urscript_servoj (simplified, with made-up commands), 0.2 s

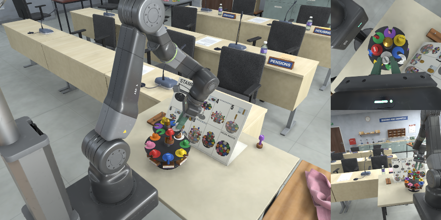R joints 2 31 97 19 72 -144, 412 -3 218, -31 32 -90, 73 68 -1, 24. Torso joints 524. Base. Camera -223 -562 850, 59 59 -55, 70 -71 -2
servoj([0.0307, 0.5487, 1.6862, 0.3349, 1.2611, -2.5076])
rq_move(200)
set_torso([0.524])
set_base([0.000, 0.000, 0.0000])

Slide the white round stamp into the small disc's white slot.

servoj([0.0212, 0.5565, 1.6989, 0.3407, 1.2401, -2.5072])
rq_move(177)
set_base([0.000, 0.000, 0.0002])
